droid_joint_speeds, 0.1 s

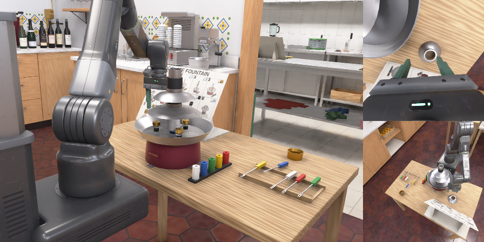R joints -32 38 83 0 60 10, 524 209 898, -2 -1 -100, -37 93 -1, 70. Torso joints 399. Base. Camera -366 -697 1219, 72 63 -29, 67 -75 3

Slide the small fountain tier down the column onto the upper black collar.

[-0.09, 0.36, -0.03, 0.05, -0.43, -0.17, 0.37, 0.000, 0.000, 0.000, 0.00]
